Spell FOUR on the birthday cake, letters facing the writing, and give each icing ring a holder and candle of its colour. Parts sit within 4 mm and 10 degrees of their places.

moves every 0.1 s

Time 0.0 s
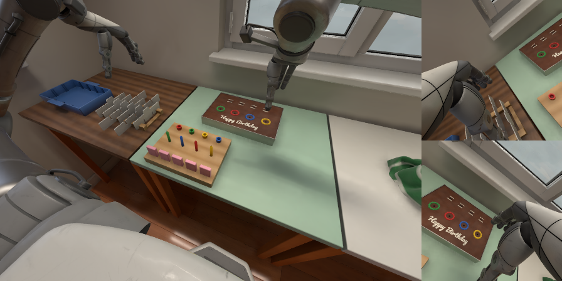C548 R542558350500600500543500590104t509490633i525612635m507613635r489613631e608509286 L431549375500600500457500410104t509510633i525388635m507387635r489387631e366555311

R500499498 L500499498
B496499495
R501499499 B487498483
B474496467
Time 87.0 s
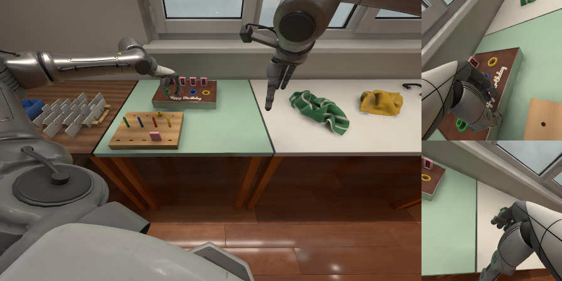C548 R542557350500600500543500590104t509490633i525612635m507613635r489613631e608509286 L454596411500600501428501430030t515472634i525427635m507426635r489457571e378535326

L469500457e477471463
L473501463499499500500
L478502470
L484504478
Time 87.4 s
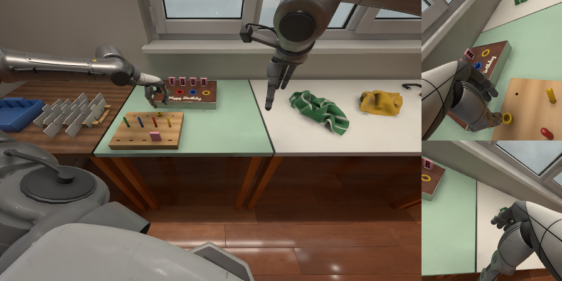C548 R542557350500600500543500590104t509490633i525612635m507613635r489613631e608509286 L441597394500600501430500429030t515472634i525427635m507426635r489457571e370523311

L490505486
hold
hold
hold
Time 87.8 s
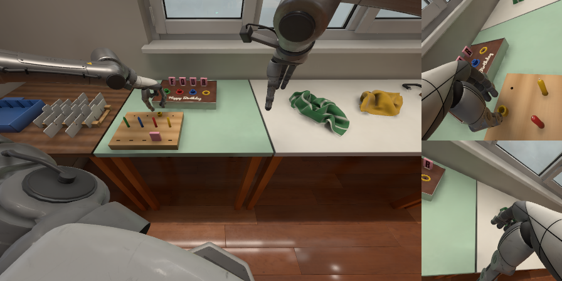C548 R542557350500600500543500590104t509490633i525612635m507613635r489613631e608509286 L440598392500600500430500429030t515472634i525427635m507426635r489457571e369521308

hold
L500505499
L501511499
L501515500
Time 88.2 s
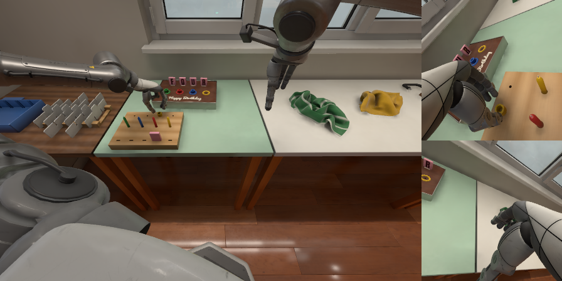C548 R542557350500600500543500590104t509490633i525612635m507613635r489613631e608509286 L440601392500600500430500429030t515472634i525427635m507426635r489457571e369522309

L500515499t500498500i500501500m500502500
L500512498t501494500i500504500m500505500
L501508499t501492500i500508500m500508500
Lt501493500i500510500
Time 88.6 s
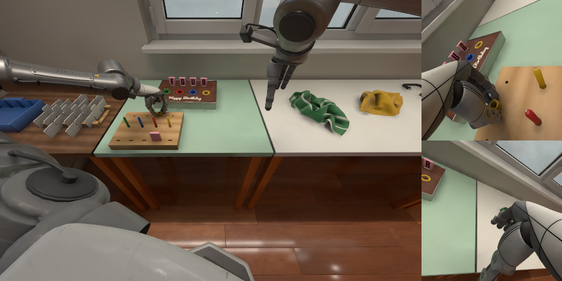C548 R542557350500600500543500590104t509490633i525612635m507613635r489613631e608509286 L440607392500600500430500429018t516467634i525433635m507433635r489457571e370524310

Li500504500m500505500
L500499498t500498500i500500499m500501500
Lt501493498i499501499m500502499
Lt501488496i499504499m499504498r500500497
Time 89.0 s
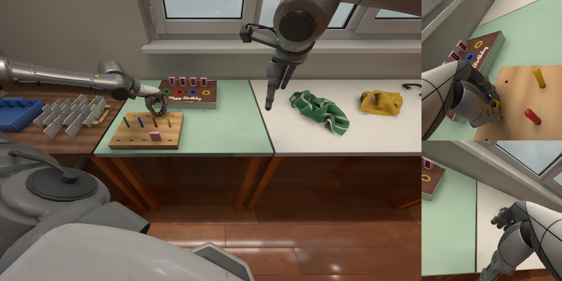C548 R542557350500600500543500590104t509490633i525612635m507613635r489613631e608509286 L440607392500600500430500429016t516466635i525434635m507434636r489457571e370524310

Lt501488496i499505499m499505498
L501498499t501492498r500500497
L501490499t500492498r500500497
L502481500t500492498r500500497
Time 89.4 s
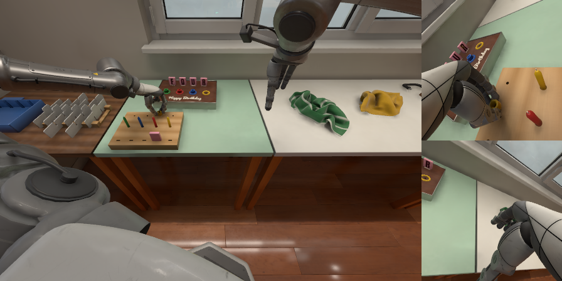C548 R542557350500600500543500590104t509490633i525612635m507613635r489613631e608509286 L440604392500600500430500429015t516465634i525434635m506434635r489457566e370524310

L509476506t500491497r500500497
L517477513t500491497r500499497
L527485522t500490497r500499497
L534492529t500490498r500499497
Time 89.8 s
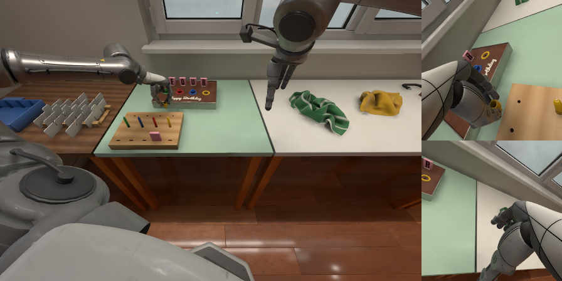C548 R542557350500600500543500590104t509490633i525612635m507613635r489613631e608509286 L449597400500600500430500429015t516465634i525434635m506434635r489456562e372527316

L539496532501501501500t500490497i499505498r500499498
L540497532t500488496i499506498m500506497r500499499
L539496531501501500500t500488496r500498499
L539496531t500488496
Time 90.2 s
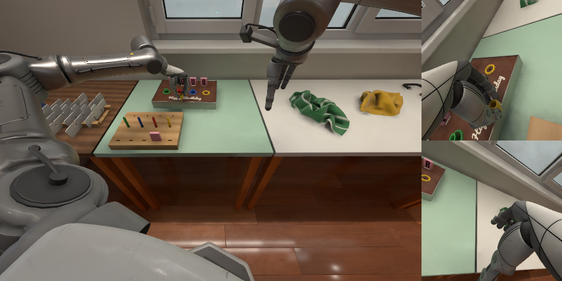C548 R542557350500600500543500590104t509490633i525612635m507613635r489613631e608509286 L463596412499600499429499430015t516465634i525434635m506434635r489454561e383540332

L539496532501501500500t500488497e538517533
L539497532t500488497
L538498531502501500500t500488497
L536499529502501500500t500488496
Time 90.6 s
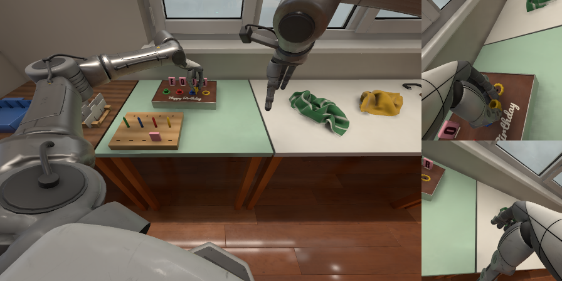C548 R542558350500600500543500590104t509490633i525612635m507613635r489613631e608509286 L482595428500600499427499431015t516465634i525434635m506434635r489453560e401547346

L530500525501501500500t500488496
L524502519t500488496
L517504513t499488497
L511505508t499488497
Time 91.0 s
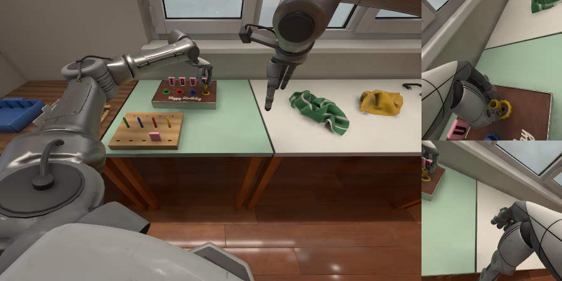C548 R542558350500600500543500590104t509490633i525612635m507613635r489613631e608508286 L492597436500600499427499432015t516465634i525434635m506434635r489453560e415550353

L505503503t499488497
Lt499488496m500505498
L500499499501500500500t499488496
L500499499t499488496
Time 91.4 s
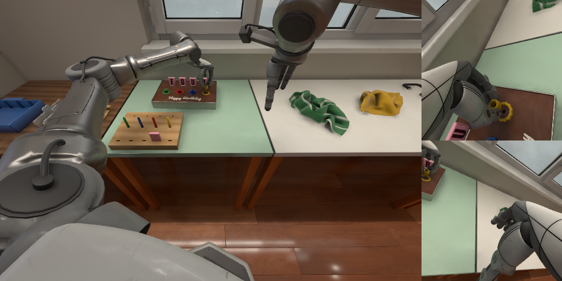C548 R541558350500600500543500590104t509490633i525612635m507613635r489613631e608508286 L492598437499600500427500432015t516465634i525434635m507434635r489453560e417551353

Lt499488497
L500500498t499488497
L499502497t499488497
L499503497501500499500t499488496
